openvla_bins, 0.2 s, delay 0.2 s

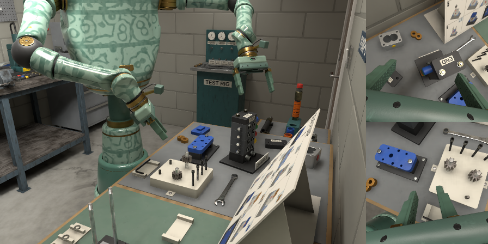R -66 37 969, 57 74 35, 11 35 -93, 35. L 259 -113 1034, 16 96 -23, -96 10 -27, 110. Base. Camera 506, 0 -93 -35

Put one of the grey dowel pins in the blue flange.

128 128 128 128 128 128 81 128 128 128 128 128 128 255 137 132 127
